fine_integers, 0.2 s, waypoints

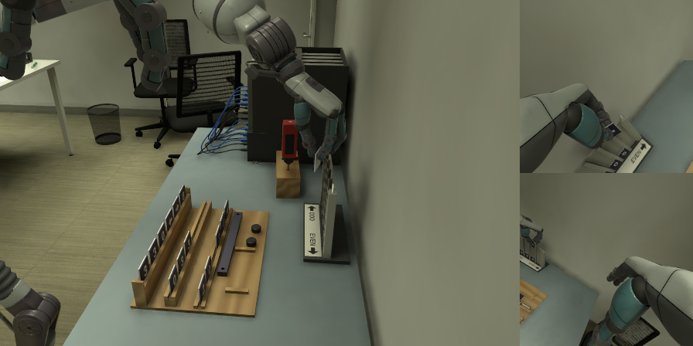R 605 -339 1340, 0 0 -100, 100 0 0, 119, tips 21 -14 152, 30 130 154, 6 130 155. L 866 113 1048, 4 -1 -100, -93 36 -4, 0, tips 21 -48 153, 29 -68 155, 6 -68 155. Base. Camera 808 -720 1433, -7 88 -47, 100 8 0
60518,-33864,133961,22199,22199,-51,11900,2130,-1357,15191,2993,12958,15361,575,13026,15451,86621,11262,104826,-17661,25661,-561,0,2124,-4780,15306,2937,-6829,15473,566,-6773,15458,0,0,0

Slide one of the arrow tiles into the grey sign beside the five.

60516,-33867,133959,22204,22207,-39,11900,2125,-1353,15192,2996,12954,15362,572,13023,15453,88340,10604,104626,-19754,23936,-512,0,2316,-6209,14861,2908,-5923,15154,646,-6301,15281,12,-4,-1
